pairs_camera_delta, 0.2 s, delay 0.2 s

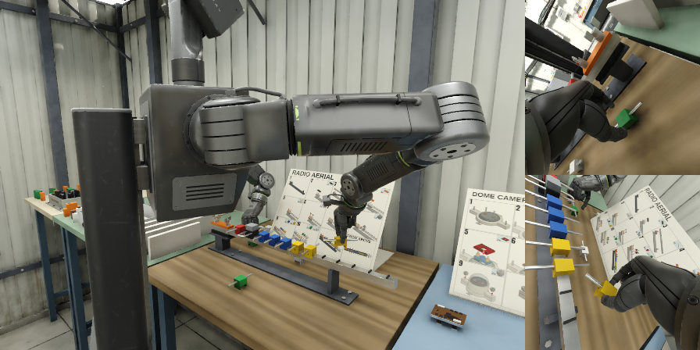R 218 174 846, 1 99 17, -2 -17 99, 9, tips 13 25 104, 13 56 105, 5 38 53, -8 35 47, -18 35 43. L -38 218 1137, 16 99 3, 65 -13 74, 26, tips 12 -12 105, 12 -66 105, 5 -36 62, -8 -34 55, -18 -33 50. Base. Camera 454, -1 -99 -17

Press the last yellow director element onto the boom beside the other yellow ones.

R: position x=-30 y=-5 z=-16 rotation rx=-0.2 ry=-28.6 rz=-4.7 grip=-9 thumb thumb_x=+2 thumb_y=+16 thumb_z=-6 index index_x=+2 index_y=-17 index_z=-6 middle middle_x=+0 middle_y=+0 middle_z=+0 ring ring_x=+0 ring_y=+0 ring_z=+0 little little_x=+0 little_y=+0 little_z=+0 | L: position x=+0 y=+0 z=+0 grip=+1 thumb thumb_x=+0 thumb_y=+0 thumb_z=+0 index index_x=+0 index_y=+0 index_z=+1 middle middle_x=+0 middle_y=+0 middle_z=+0 ring ring_x=+0 ring_y=+0 ring_z=+0 little little_x=+0 little_y=+0 little_z=+0 | base forward=+0 left=+0 turn_left=+0.0
